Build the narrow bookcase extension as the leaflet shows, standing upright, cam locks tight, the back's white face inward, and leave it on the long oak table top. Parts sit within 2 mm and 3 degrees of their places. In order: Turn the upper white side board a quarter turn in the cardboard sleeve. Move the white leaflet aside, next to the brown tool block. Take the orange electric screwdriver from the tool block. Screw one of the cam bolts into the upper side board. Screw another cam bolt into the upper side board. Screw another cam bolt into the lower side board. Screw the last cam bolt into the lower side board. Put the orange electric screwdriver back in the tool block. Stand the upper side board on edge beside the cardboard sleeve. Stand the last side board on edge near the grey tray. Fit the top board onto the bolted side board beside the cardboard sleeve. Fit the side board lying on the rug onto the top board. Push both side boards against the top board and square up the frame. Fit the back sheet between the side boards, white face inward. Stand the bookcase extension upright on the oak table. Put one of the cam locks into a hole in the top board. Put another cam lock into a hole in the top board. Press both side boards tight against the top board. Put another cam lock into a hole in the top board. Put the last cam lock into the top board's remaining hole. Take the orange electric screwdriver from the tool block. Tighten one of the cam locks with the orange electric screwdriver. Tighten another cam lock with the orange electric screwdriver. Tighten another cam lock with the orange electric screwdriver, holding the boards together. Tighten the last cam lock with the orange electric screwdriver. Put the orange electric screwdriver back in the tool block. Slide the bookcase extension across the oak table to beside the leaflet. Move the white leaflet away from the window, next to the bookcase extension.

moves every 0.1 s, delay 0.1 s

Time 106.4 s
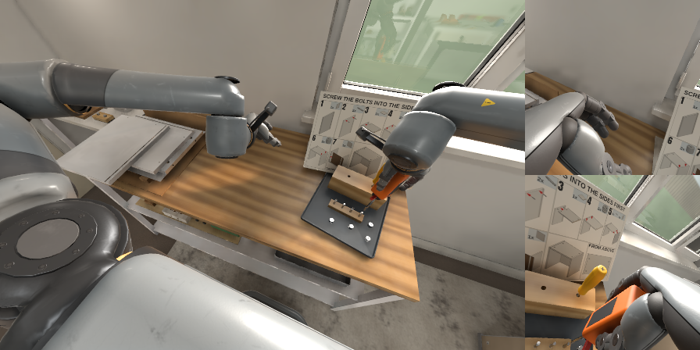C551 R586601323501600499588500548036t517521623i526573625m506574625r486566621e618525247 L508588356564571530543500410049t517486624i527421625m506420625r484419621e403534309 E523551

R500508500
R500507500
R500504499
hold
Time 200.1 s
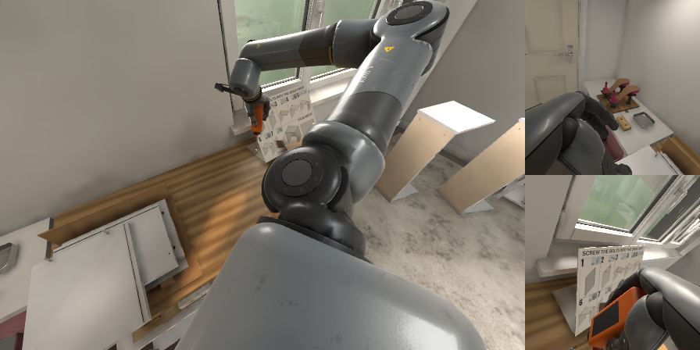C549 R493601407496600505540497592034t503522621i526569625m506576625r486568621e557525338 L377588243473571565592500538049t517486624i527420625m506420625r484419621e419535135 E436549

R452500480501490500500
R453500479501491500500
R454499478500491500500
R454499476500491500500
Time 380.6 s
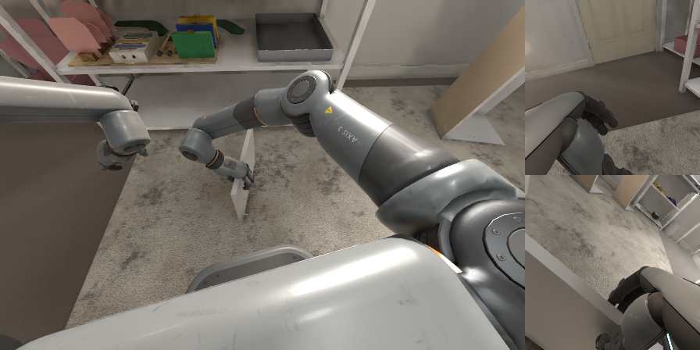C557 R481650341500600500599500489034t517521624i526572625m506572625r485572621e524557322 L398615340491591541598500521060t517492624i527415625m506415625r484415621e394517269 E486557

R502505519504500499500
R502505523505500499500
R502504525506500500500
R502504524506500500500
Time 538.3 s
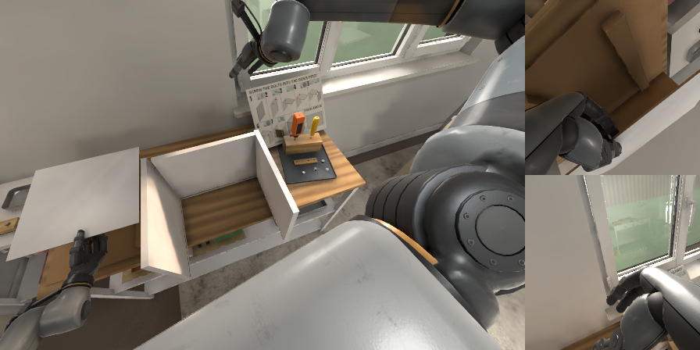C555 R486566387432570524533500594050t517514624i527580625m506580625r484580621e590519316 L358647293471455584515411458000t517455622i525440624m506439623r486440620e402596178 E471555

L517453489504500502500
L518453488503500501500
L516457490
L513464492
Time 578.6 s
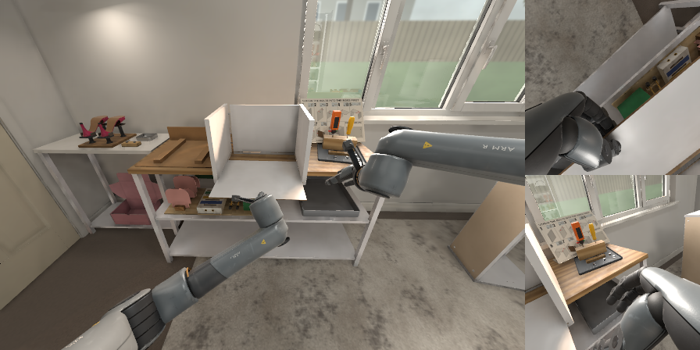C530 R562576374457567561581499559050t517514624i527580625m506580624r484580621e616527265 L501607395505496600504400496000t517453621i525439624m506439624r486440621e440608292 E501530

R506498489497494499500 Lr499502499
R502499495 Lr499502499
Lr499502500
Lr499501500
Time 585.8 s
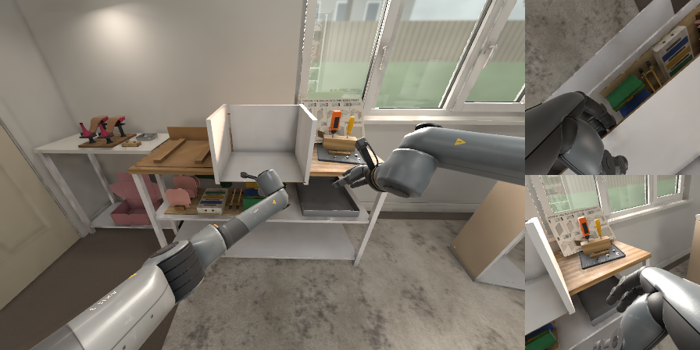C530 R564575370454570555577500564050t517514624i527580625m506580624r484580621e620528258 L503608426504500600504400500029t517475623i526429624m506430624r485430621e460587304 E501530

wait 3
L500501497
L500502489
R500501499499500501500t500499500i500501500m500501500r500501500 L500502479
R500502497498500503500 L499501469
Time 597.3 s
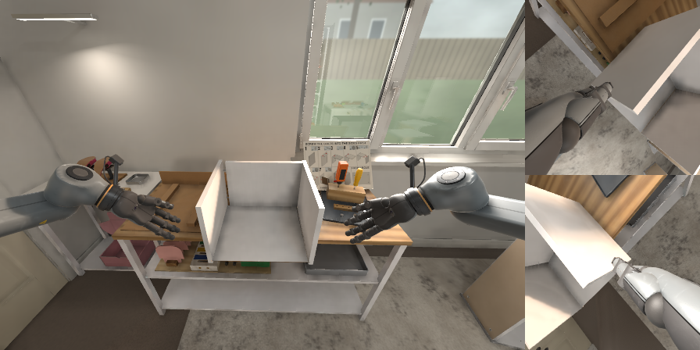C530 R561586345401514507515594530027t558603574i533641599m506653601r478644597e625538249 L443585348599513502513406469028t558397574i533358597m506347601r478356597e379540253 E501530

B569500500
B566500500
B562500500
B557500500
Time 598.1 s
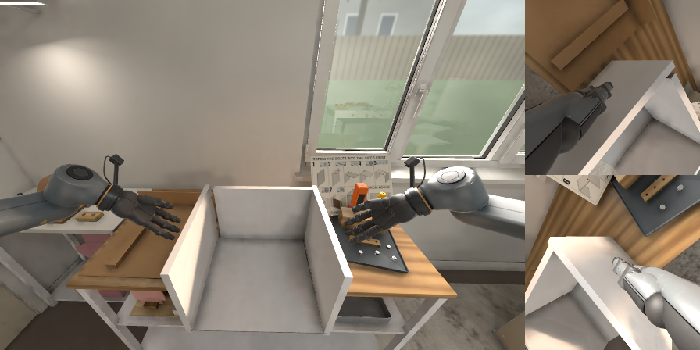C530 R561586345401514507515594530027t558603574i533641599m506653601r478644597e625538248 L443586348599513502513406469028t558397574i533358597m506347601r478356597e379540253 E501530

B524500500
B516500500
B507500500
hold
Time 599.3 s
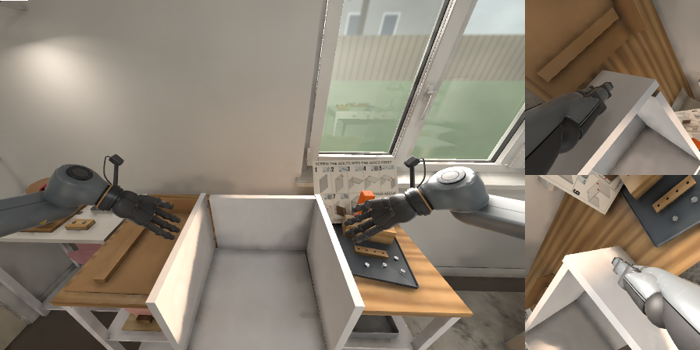C530 R561586345401514507515594530027t558603574i533641599m506653601r478644597e625538248 L443585348599513502513406469028t558397574i533358597m506347601r478356597e379540253 E501530

E499533
E499554
E498558
E499542
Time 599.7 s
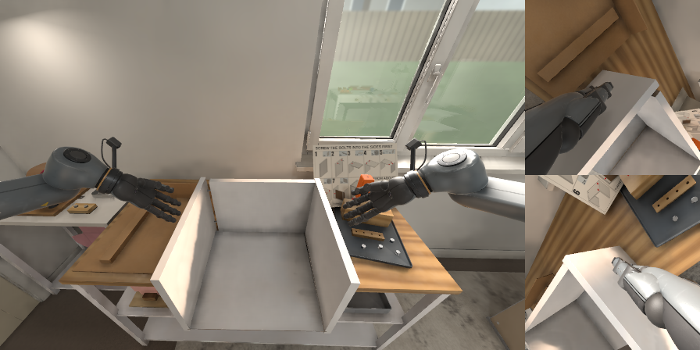C536 R560583346401514507515594530027t558603574i533641599m506653601r478644597e625535249 L442583349599513502513406469028t558397574i533358597m506347601r478356597e378538253 E501536

hold
Ri500502498
Ri500502497
hold
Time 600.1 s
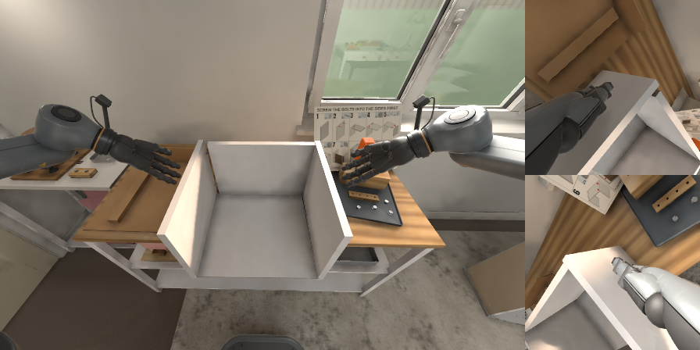C544 R560580347401514506515594530028t558603574i533642598m506653601r478644597e625532251 L442580350599513503513406469028t558397574i533358597m506347601r478356597e378535254 E501544

Ri500502498
Ri500500499
R500502501i500499501 L500502501
R498507506498500500500 L502507506498500500500
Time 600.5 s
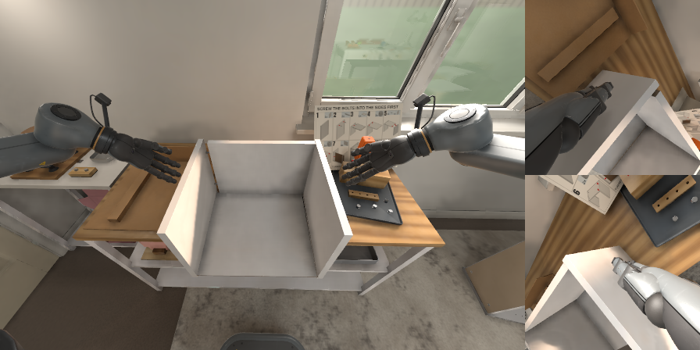C545 R560580347401514506515594530028t558603574i533643596m506653601r478644597e625532251 L442580350599513503513406469028t558397574i533358597m506347601r478356597e378535254 E501545

R495513513496500500500 L504513512496500500500
R493520521494500500500 L505520519493500500500
R491525527492500500500 L507526524492500501500
R490528529491500500500 L508529527491500501500
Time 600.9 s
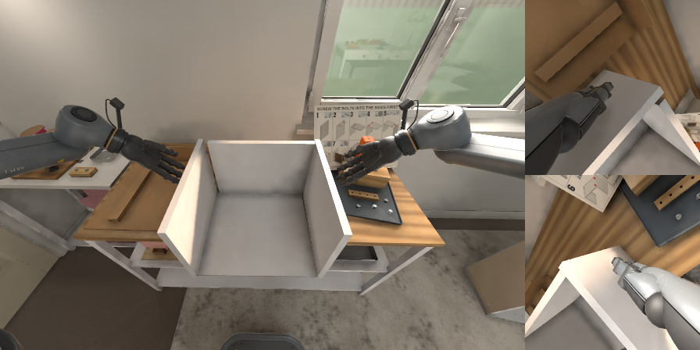C545 R558586354401514505515596524028t558603574i533642597m506653601r478644597e624534259 L444586356599513501513404476028t558397574i533358597m506347601r478356597e380537262 E501545

R490528529491500500500 L508529528490499501500
R490528529491501501500 L509528526491499500500
R489527527491501500500 L509526523492500500500
R488522519494500500500e482508528 L511521516494500501500
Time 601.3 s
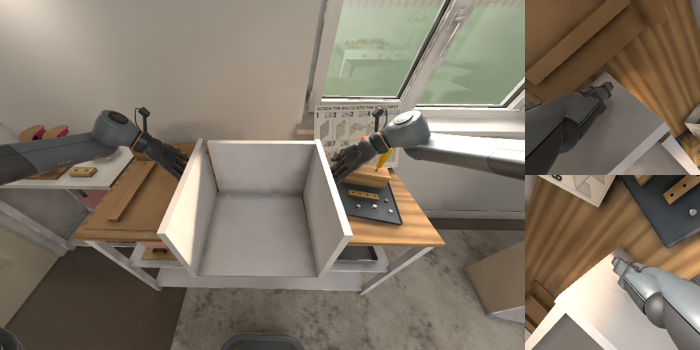C545 R553598366401514503514599510028t558603574i533642597m506653601r478644597e617539276 L447598367599514499513401490028t558397574i533358597m506347601r478356597e385545277 E501545

R487516512497500500500 L512515509497499501500
R488510504 L511509502
R489506500 L510505499
R491503499 L508502499
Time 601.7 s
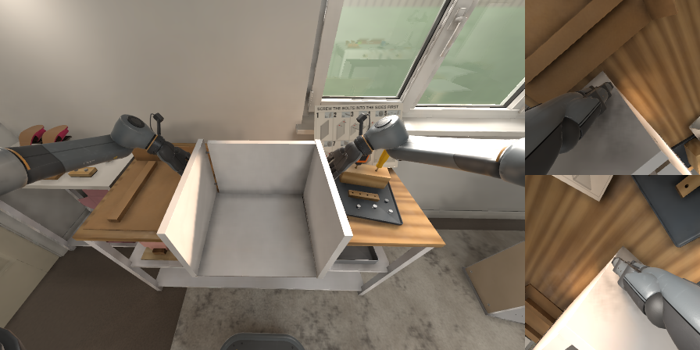C545 R548604371401514502514599505028t558603574i533642597m506653601r478644597e611543285 L452604371599514499514401495028t558397574i533358597m506347601r478356597e390549284 E501545

R493502500 L506502500
R494501500 L506502500
R494501500m500500501 L507501500
R493501499m500499502 L507501500m500502502
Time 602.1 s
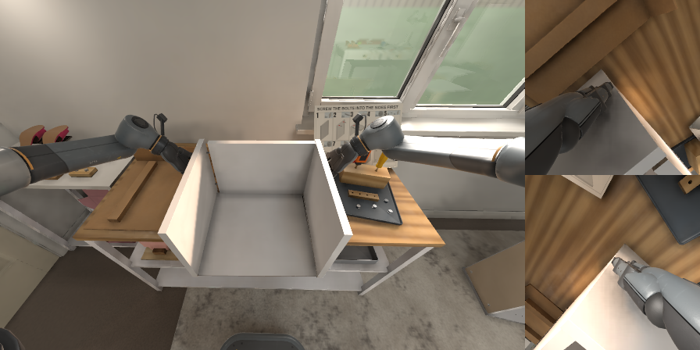C545 R546605371401515503515599506029t558603574i533643596m506654599r478644597e610543286 L454604371599515500515401494029t558397574i533357596m506346599r478356597e390549285 E501545

R492501499 L507502500m500502503
Rm500497504 Lm500503504
R495502499m500496505
Ri500498502 L503501500
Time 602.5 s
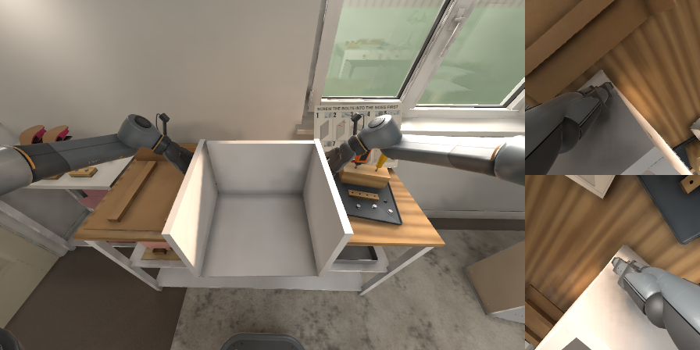C545 R544605372401516503516598506030t558603574i533644595m506656598r478645596e610543287 L456604371599516500516401495029t558397574i533357596m506345599r478356597e391549286 E501545

Rm500495506
Ri500498503m500494507 Lm500504505
hold
Rr500499502
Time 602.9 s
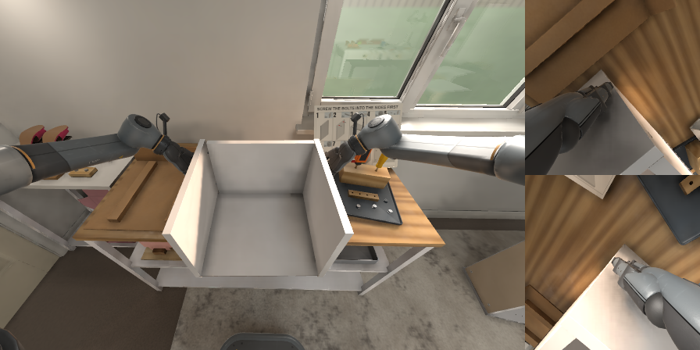C545 R544605372401517503517598506030t558603574i533644596m506655599r478645596e610543287 L456604371599516500516401495029t558397574i533357596m506345599r478356597e391549286 E501545

Ri500499501m500494507 Lm500505506
hold
Rm500493508r500497503 L503501499i500501502m500506506
R492501498i500498502r501496504 L505501499
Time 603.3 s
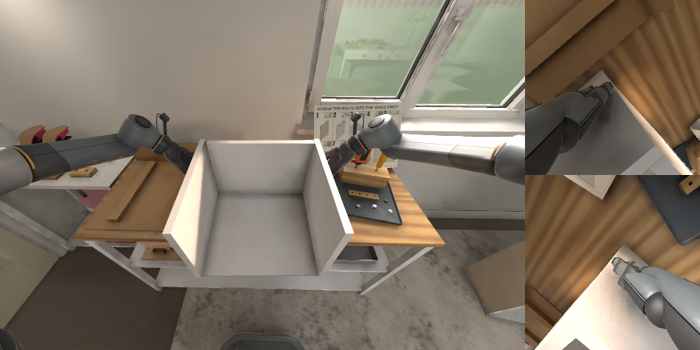C545 R544605372401517503517598506030t558603574i533643596m506655599r478645597e610543287 L456604371599516500516402495029t558397574i533357596m506346600r478356597e391549286 E501545

R489501498 L508500499
R487501498m500492508r500499500 L510501500500501497500
R486501497i500498502 L512501500i500502501
R484501497m500491510 L513501499r500501501
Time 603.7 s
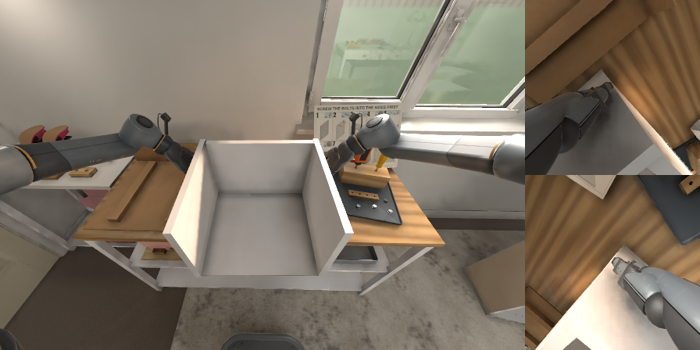C545 R543605372402518503518598507030t558603574i533644595m506655598r478645596e610542287 L457605371598518500518402495030t558397574i533356595m506345598r478355596e391548286 E501545

R483501498m500491510 L515501499
R483501498i499496505r500498502 L516501499i500502502r500502502
R482501497i499496505m500489512 L517501499i500504503r500502503
R481501497i499495506 L518501499i500503502m500508509
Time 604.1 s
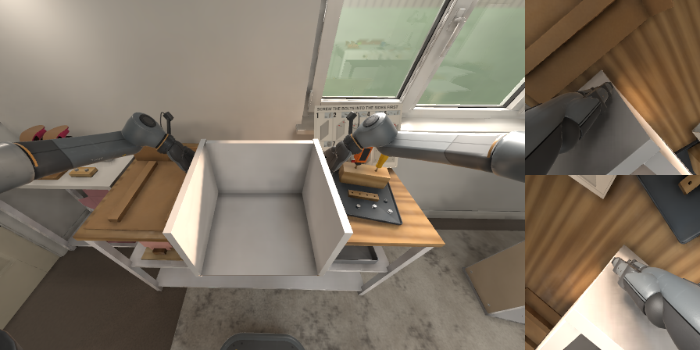C545 R542605372402521504521598506032t558603574i534646593m506657595r478647593e609541288 L458605372598520501520402494031t558397574i534355594m506344597r478354594e392548287 E501545

R481501498498499508500i499494507m500486516 L518501499i499504504m500508510r500503504
R481501498m500484517r501496506 L519501498i499505504m500509511r501505505
R480501497i499493508m500483518 L519501498i499505504m500510512r501505506
Rm500482519r501495507 L518502498i500504503m500512514r501506507
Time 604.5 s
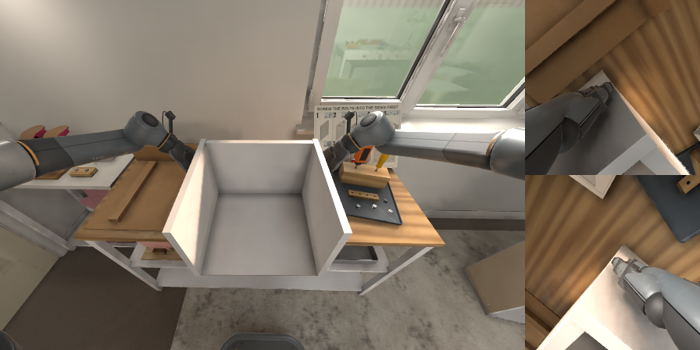C545 R540605372403523504523597506033t558603574i534646592m506658595r478648592e608541288 L460605372597523501523403494033t558397574i534353591m506342595r478352592e392547287 E501545

Ri499491511m500482519r501494508 Li499504503r501506507
R482501497i499491511m500481520r501493509 Li499505505m500514516r501507508
Ri499492510m500480520r501492510 Li499506506r501507509
Ri499491510m500482519r501491510 Li499507508m500517518r501509511
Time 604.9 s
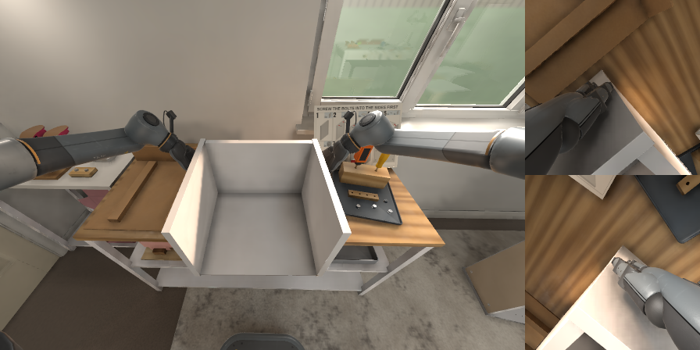C545 R540605372403524504524597506031t558603574i534645594m506657597r478647594e608540289 L460605372597524500524403494033t558397574i534354589m506341594r478352592e392547288 E501545

Ri499490510m500481519 L518501497m500518519r501510512
Ri499490510m500480519r501491509 L518501497i499507509r501509511
Rm500480519 Li499507509m500518519r501510511
Rm500479519 Li499508510m500519520r501511512
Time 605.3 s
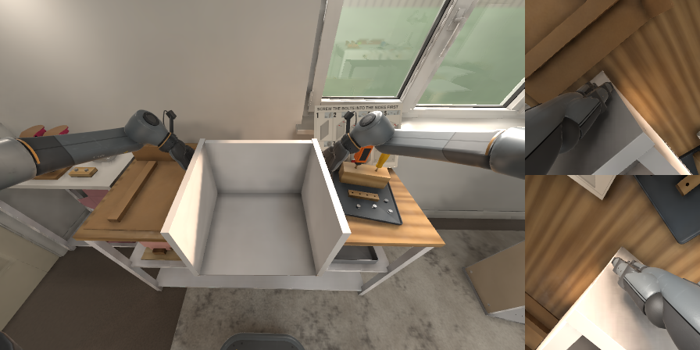C545 R541606372403524504524597506029t558603574i533643596m506655599r478645596e608540288 L459605372597524500524403495032t558397574i534355591m506343595r478353593e392546287 E501545

Ri499491509m500479519 Li499508510m500520520r501512513
Li499508510m500521521
Rm500478520 Li499508510m500522521r501512512
Rr501493508 Lm500523522
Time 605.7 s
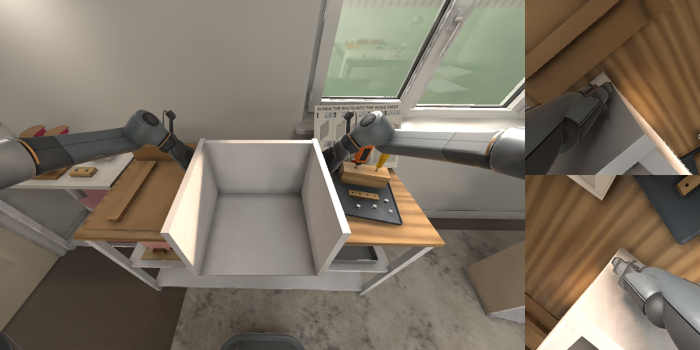C545 R541606372403524504524597506029t558603574i533643596m506654599r478644597e608540288 L459605372597525500525403495030t558397574i534356593m506344597r478354595e392546287 E501545

Ri499491509m500477520 Li499508510m500524522r501512512
Li499509510m500524522
Rr501492508 Li499509510m500524521
Rm500476520r501493507 Lm500524521
Rr501493507 Lm500524521
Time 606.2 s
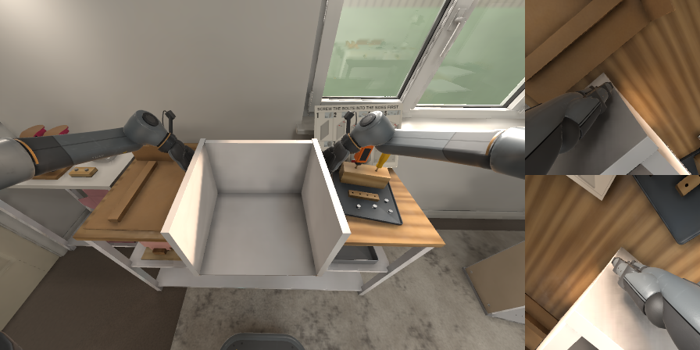C545 R541606372403524504525597505029t558603574i533642597m506654600r478644597e608540288 L458605372597525501525403494029t558397574i533357596m506346600r478356597e392546287 E501545

Rm500476520 Lm500525521
Ri499492509
Rm500476520
Ri499492508 Li499508508m500526521
Ri499493508
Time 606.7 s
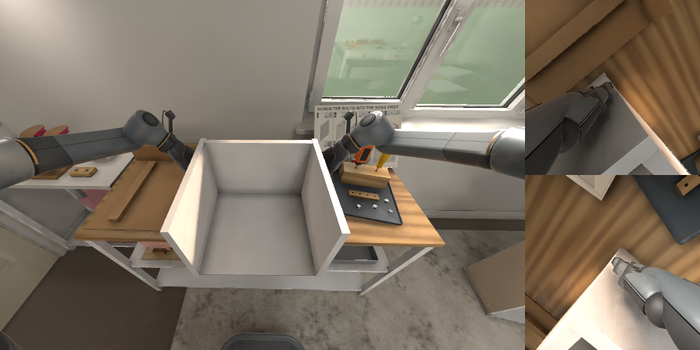C545 R541606372403524504525597505028t558603574i533642597m506653601r478644598e608540288 L458605372597526501526404494029t558397574i533357597m506346600r478356597e392546287 E501545

Lm500526521
Ri499493507m500476521r501494506
Ri499489511
Ri499493507 Lm500526521
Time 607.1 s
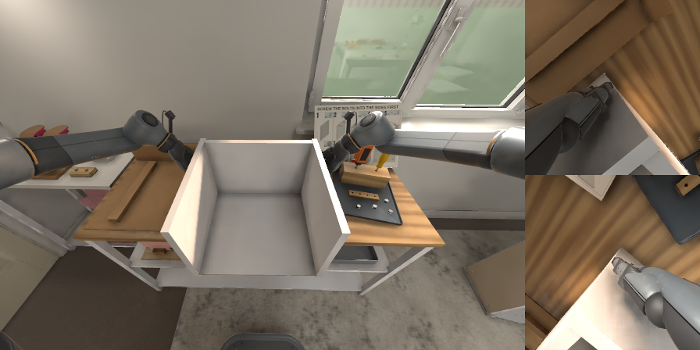C545 R541606372403524504525597506028t558603574i533642598m506653601r478643598e608540288 L458606372597526501526404494028t558397574i533358597m506347601r478357598e392546287 E501545

Ri499494505r501495505 Lr501509509
Rm500477519
Ri499495504m500478519
Ri499495504m500478518r501496504
Ri499495503 Lm500527522
Li499507507r501509508
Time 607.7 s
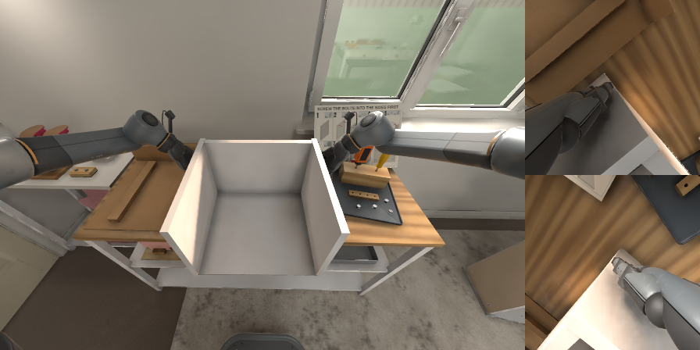C545 R541606372403524505525597506027t558603574i533641599m506653602r478643598e608540288 L458606372597526501526404494028t558397574i533358597m506347601r478356598e392546287 E501545

Ri499495502m500477519r501496504 Lr501508508
Ri499495503
hold
Ri499495505m500475521r501495506
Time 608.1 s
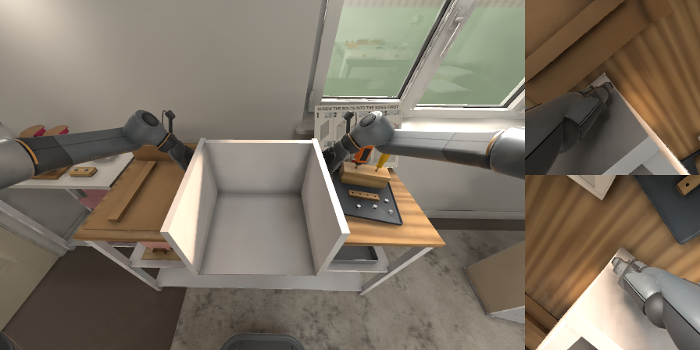C545 R541606372403524504524597506029t558603574i533642595m506654600r478644597e608540288 L458606372597526501526404494028t558397574i533357597m506346600r478356597e392546287 E501545

Ri499496504 Lm500528522
Ri499495506m500474521 Lr501508508
Ri499496505
Ri499495506
Ri499495506m500474522 Lm500529523
Ri499494507m500473522 Lr501507508
Ri499494507
Ri499494507 Lr501507507
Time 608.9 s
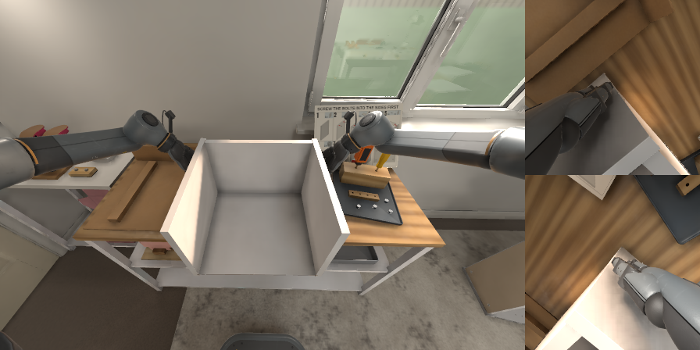C545 R541606372403524504524597505029t558603574i533642596m506654600r478644597e608540288 L458606372597526501526404494028t558397574i533358597m506346601r478356598e392546287 E501545

Ri499494507m500472523 Lr501508508
Li499506507
Ri499494507 Lr501507507
Rm500472523 Lm500530523
Ri499495506 Li499506506
Rm500471523 Lr501507506
hold
